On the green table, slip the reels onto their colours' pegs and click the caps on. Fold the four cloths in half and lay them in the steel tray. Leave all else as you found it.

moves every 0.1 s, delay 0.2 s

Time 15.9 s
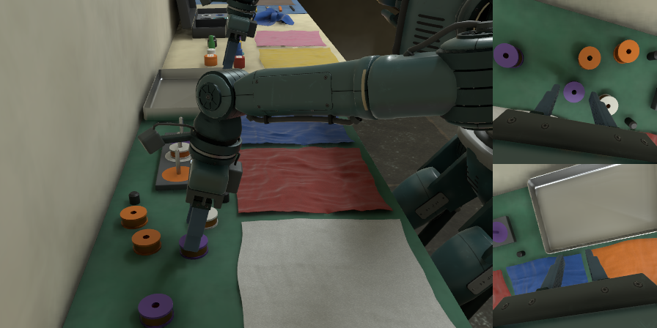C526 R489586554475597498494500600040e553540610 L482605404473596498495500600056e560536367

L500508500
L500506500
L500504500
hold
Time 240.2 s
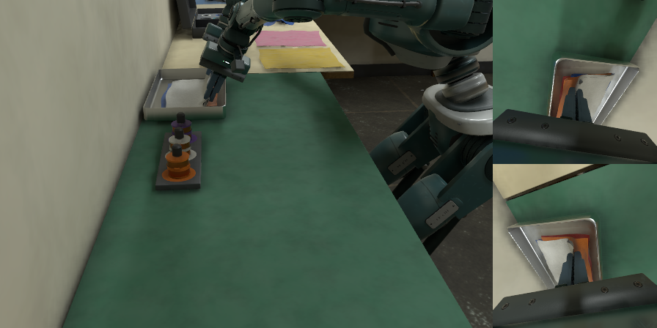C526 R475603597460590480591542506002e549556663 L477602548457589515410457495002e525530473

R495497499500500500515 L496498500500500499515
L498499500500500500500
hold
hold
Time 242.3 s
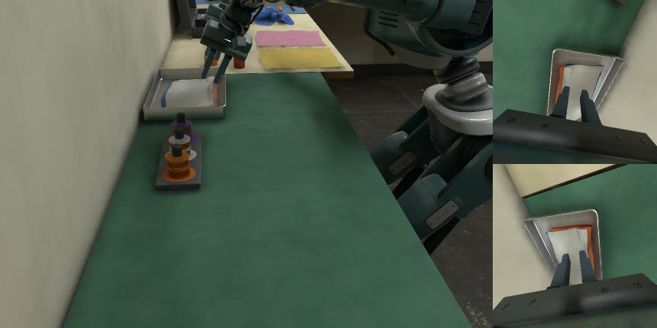C526 R477590597461590480591541506019e548551664 L480589548458589515409458495028e526523471

R517485500500500496500 L520483491500500495500
R521482500501500495517 L525480489500500494518
R527480500501500493500 L530478485500500493500
R532479499500500492521 L534478480500500492519
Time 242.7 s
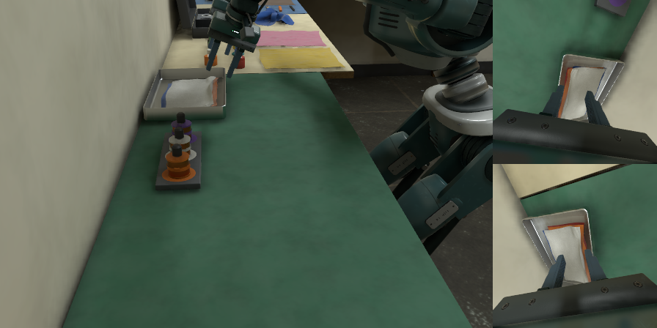C526 R484584597466592481593536506046e550549665 L487582545464592516407464495049e529519465

R537480498500500492500 L537480475500500492500
R539483496500500492519 L538484472500500493517
R539485495501500492500 L538487470500500493500
R537487495501500493515e504490503 L537488472501500493515
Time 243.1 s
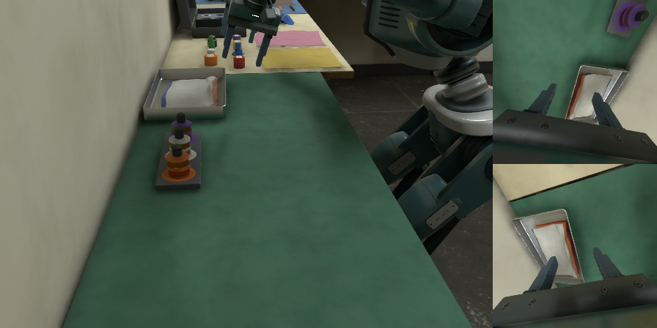C526 R499576597476595481597525506076e552545667 L503574535474595516404474495077e535515453

R534488495500500493500 L534489474500500493500
R531489496500500494511 L531490476500500494510
R527491497500500495500 L527491479500500495500e519497479
R524492497500499495506 L524492481500500495506e517497482
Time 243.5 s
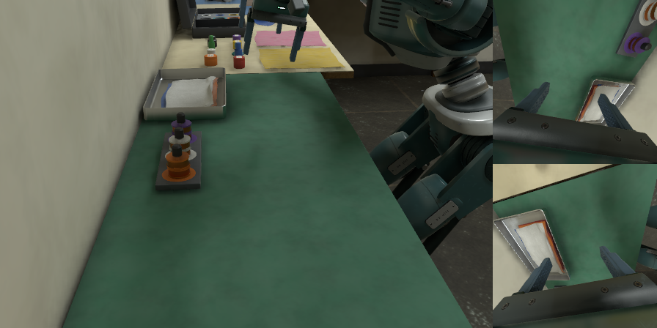C526 R513571595485597482598516506099e554542668 L517569524482597517402483495099e544514441

R521493497500499495500 L521493484500500496500
R517494498500500496504 L517494487500500496503
R514495498500500497500 L514495489
R511496499500500498500 L511496492500500498500
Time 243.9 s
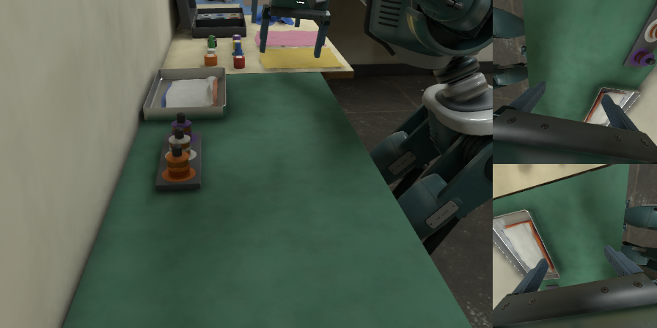C526 R522568594491598482599510506109e555540669 L526567517488598517401489494108e550513434

R508497499 L507497494500500498500
R505498499501500499500 L505498496
hold
hold
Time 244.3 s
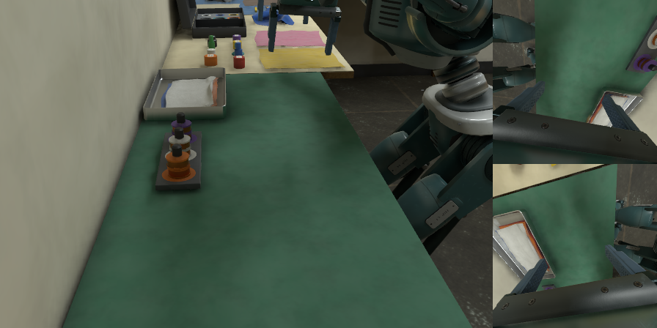C526 R526566593493598483599508506109e555539669 L530565514490598517401491495108e553514432

hold
hold
hold
hold
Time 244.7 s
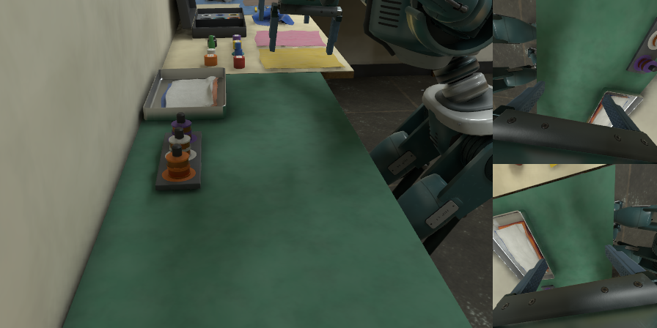C526 R526566593493598483599508506109e554539669 L530565514490598517401491494108e553514432

hold
hold
hold
hold
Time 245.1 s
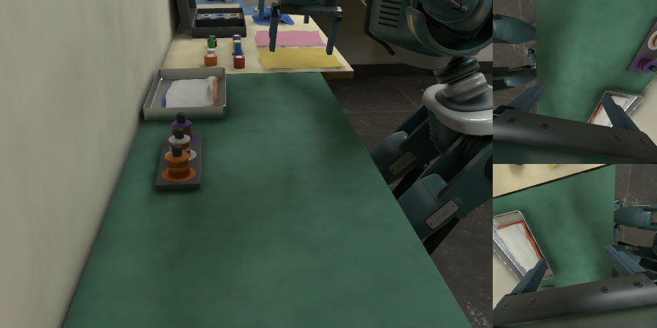C526 R526566593493598483599508506109e554539669 L530565514490598517401491494108e553514432

done
